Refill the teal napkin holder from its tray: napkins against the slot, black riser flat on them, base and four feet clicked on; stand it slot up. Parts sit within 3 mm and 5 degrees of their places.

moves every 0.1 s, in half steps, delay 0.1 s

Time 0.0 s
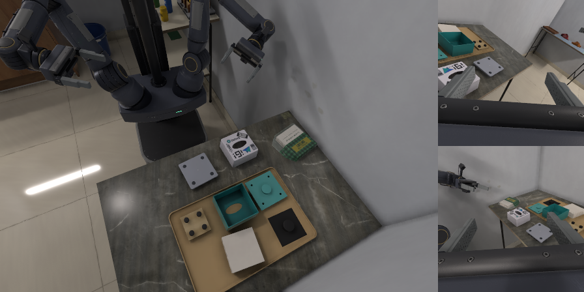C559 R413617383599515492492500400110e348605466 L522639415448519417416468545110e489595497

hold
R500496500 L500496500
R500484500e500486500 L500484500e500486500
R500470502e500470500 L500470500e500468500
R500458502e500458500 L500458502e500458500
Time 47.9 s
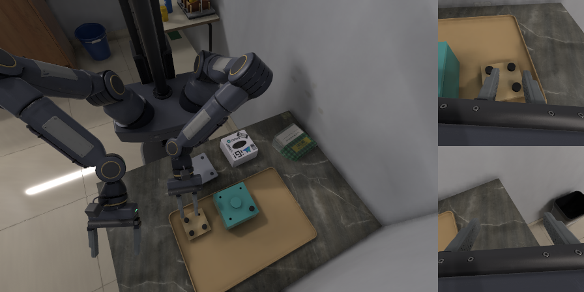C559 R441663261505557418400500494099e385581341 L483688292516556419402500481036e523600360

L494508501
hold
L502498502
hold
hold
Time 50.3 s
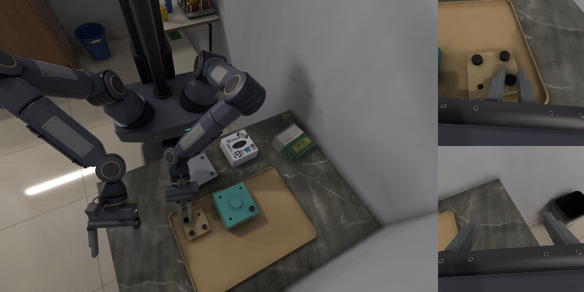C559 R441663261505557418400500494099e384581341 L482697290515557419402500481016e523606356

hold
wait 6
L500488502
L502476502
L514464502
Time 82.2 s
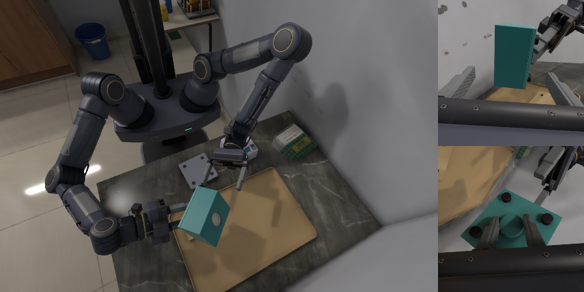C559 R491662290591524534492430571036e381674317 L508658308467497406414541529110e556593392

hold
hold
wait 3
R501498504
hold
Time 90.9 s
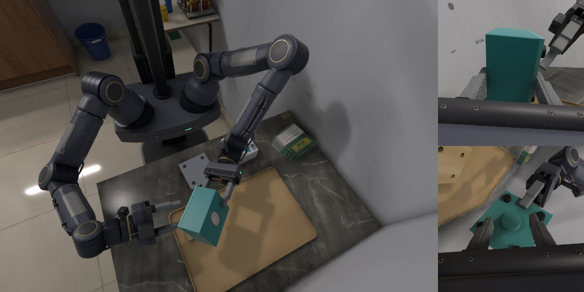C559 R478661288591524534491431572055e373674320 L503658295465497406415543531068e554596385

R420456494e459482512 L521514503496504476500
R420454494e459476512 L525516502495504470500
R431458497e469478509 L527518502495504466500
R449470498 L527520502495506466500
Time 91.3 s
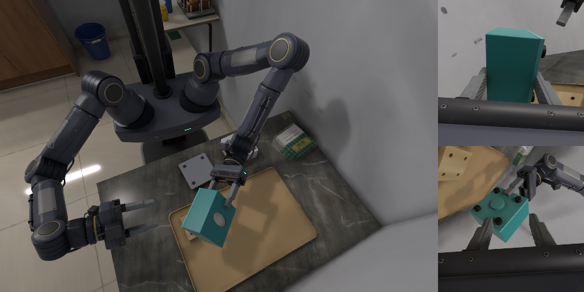C559 R461652287591524534491431572055e364670323 L508662295462503408428561532068e554595386

R471482498 L529520502495506466500
L529520502495504466500
L529520504495504466500
L527518502495506468500
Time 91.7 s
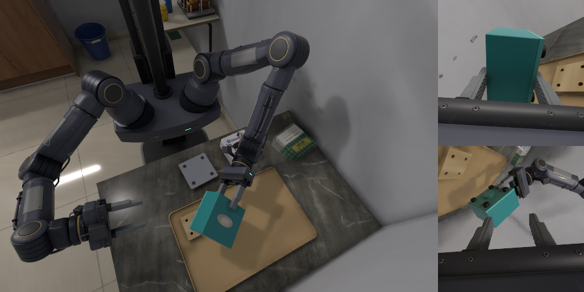C559 R458650286591524534491431572055e362669324 L514667295460511409447578533068e553594387

L529520502497506466500
L529522502495506466500
L529522504495506466500
L531522503495506466500
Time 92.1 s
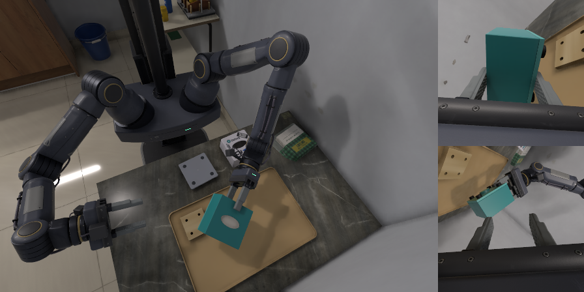C559 R458650286591524534491431572055e363669324 L520672295459519411471590533068e553594387

L529518502495506466500
L529520502495504466500e491498491
L529518502495504466500
L527518502495506468500
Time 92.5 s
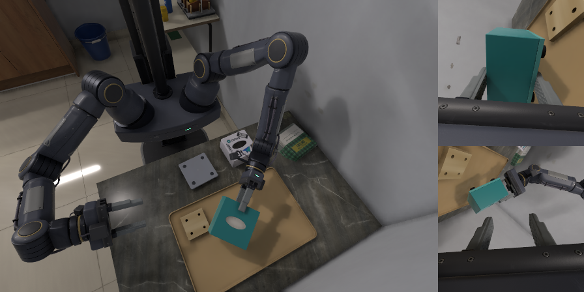C559 R458650286591524534491431572055e363669324 L526677295462527412496595531068e551593386

L523516503496504474500
L518512501497502480500
L510504500496502490500
L502498502497502496500
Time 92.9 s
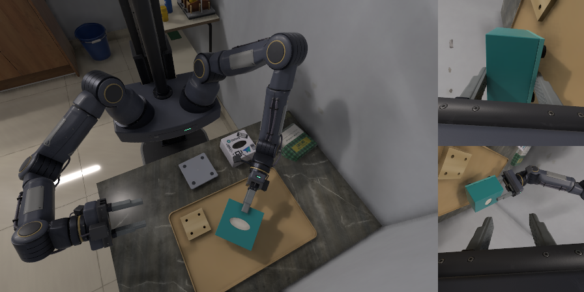C559 R458650286591524534491431572055e363669324 L530680295464531412512595529068e551593385

L501498504
hold
hold
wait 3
L500510502
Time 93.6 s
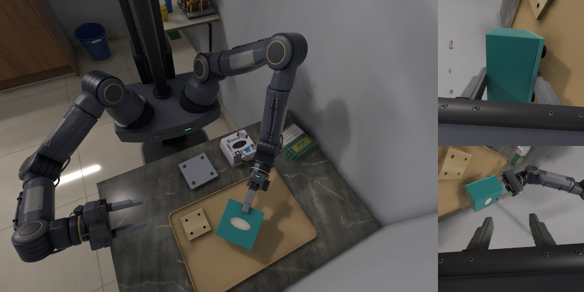C559 R458650286591524534491431572055e363669324 L530680295464532412512595529068e551593385

L503522504498498502500
L505524505
L503516504498500500510
L500506502498500500503
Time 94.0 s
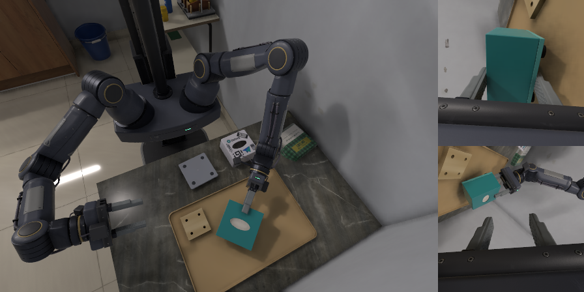C559 R458650286591524534491431572055e363669324 L531685296464531412511595529068e553597383

L500500502500500500516
L500500502500500500500
L500500502500500500519
L500502502
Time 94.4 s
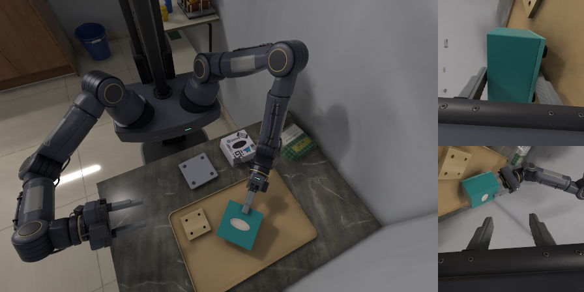C559 R458650286591524534491431572055e363669324 L531686296464531412511595529085e553597383

L500504502500500500525
hold
L500502502
hold
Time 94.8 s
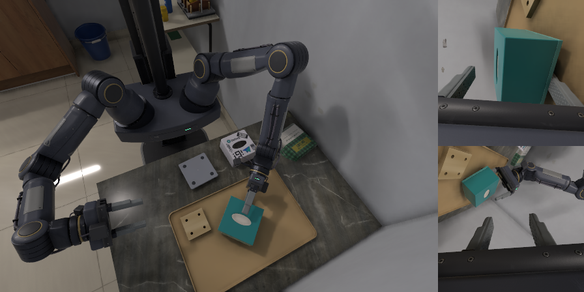C559 R458650286591524534491431572055e363669324 L531687296464531412511595529110e553598382

hold
hold
L504498514
L508498525
L511498531
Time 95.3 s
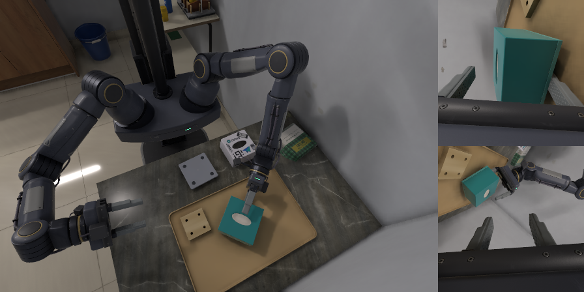C559 R458650286591524534491431572055e363669324 L532687297464531412511595529110e554598384

L513498532
L516498538
L517492546
L520468551
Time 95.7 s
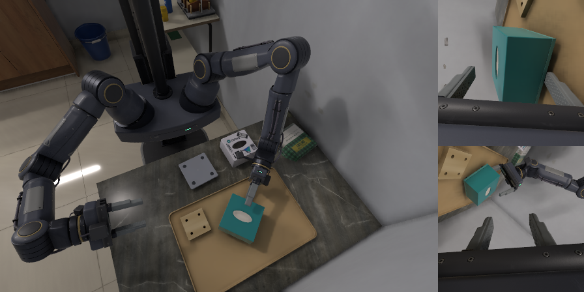C559 R458650286591524534491431572055e363669324 L535686305464531412511595529110e556596388

L523440555
L523420555
L520416550
L514430540
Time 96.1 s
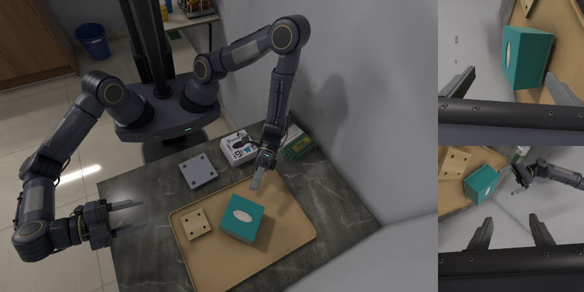C559 R458650286591524534491431572055e363669324 L539673316464531412512595529110e551583403

R500498502 L511448531
L507472517
L503490506
L500498500
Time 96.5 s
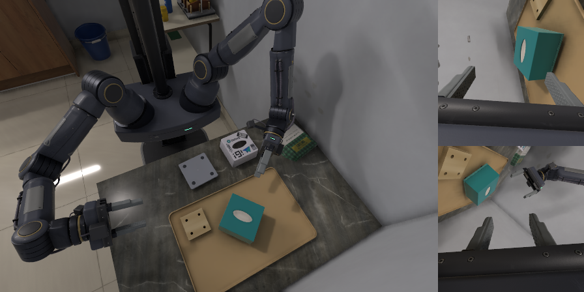C559 R458650286591524534491431572055e363669324 L541664321464531412511595529110e548578409

hold
hold
hold
hold
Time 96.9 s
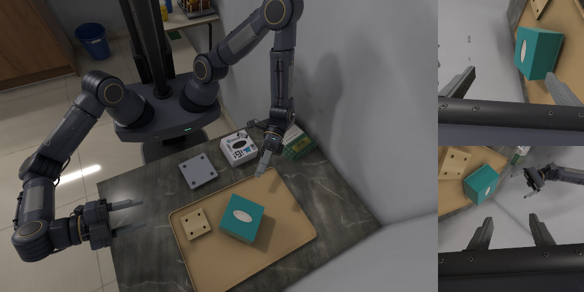C559 R458650286591524534491431572055e363669323 L541664321464531412511595529110e548578409

hold
hold
hold
hold
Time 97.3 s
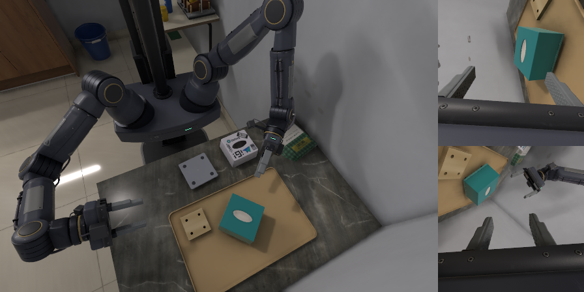C559 R458650286591524534491431572055e363669324 L541664321464531412511595529110e548578409

done
